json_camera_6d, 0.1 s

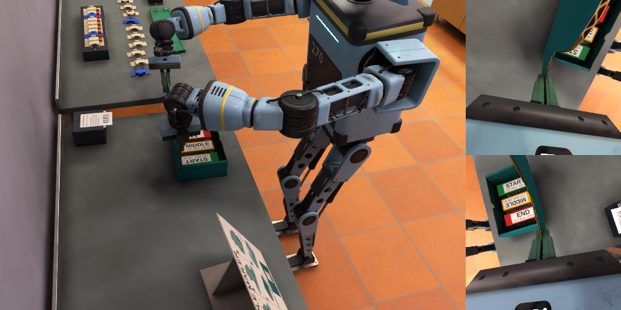R -242 -240 1471, 3 97 24, -99 7 -16, 2. L -163 -24 1236, -11 58 81, 94 -19 27, 2. Base. Camera 1876, 6 -70 -71
{"right": {"position": [-0.242, -0.240, 1.471], "rotation": [0.168, 0.234, -0.958, -0.985, 0.074, -0.155], "gripper": 0.002}, "left": {"position": [-0.163, -0.024, 1.236], "rotation": [-0.307, -0.791, 0.528, 0.945, -0.187, 0.270], "gripper": 0.002}, "base": [0.000, 0.000, 0.000]}

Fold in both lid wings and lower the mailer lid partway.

{"right": {"position": [-0.224, -0.239, 1.475], "rotation": [-0.006, 0.224, -0.975, -0.994, -0.106, -0.018], "gripper": 0.000}, "left": {"position": [-0.146, -0.028, 1.242], "rotation": [-0.493, -0.747, 0.446, 0.851, -0.307, 0.425], "gripper": 0.000}, "base": [0.000, 0.000, 0.000]}
